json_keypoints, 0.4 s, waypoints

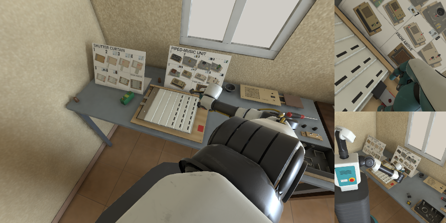R 328 -611 849, -2 2 -100, 69 -72 -3, 39, tips 15 10 125, 15 83 125, 6 43 74, -10 40 66, -21 39 60. Base. Head -42 54. Camera 44 -55 1542, 44 -39 -81, -67 -74 0
{"arm": {"points": [330.0, -613.0, 969.1, 307.4, -589.4, 849.9, 347.9, -631.7, 848.3], "thumb": [14.7, 9.8, 124.6], "index": [15.3, 83.5, 125.3], "middle": [6.2, 43.3, 74.0], "ring": [-9.8, 40.1, 65.8], "little": [-21.2, 38.6, 59.5]}, "base": [0.0, 0.0, 0.000], "head": [-0.732, 0.944]}

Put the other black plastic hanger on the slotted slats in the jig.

{"arm": {"points": [322.0, -596.7, 970.9, 288.7, -583.8, 852.6, 344.9, -601.7, 849.6], "thumb": [14.8, 9.4, 124.6], "index": [15.3, 83.7, 125.3], "middle": [6.2, 43.3, 74.1], "little": [-21.0, 38.7, 59.7]}, "base": [0.2, -0.2, 0.000]}
